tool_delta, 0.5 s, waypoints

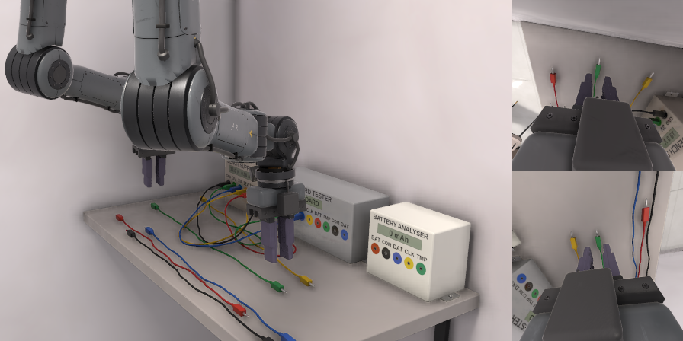R 43 405 989, 5 100 -8, -84 0 -54, 22. L -254 401 1448, -5 100 8, 85 0 52, 22. Base. Camera 476, 0 25 97, 100 -1 0

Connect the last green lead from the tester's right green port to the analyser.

R491502553500500500500 L491501557500501497500 B500500500
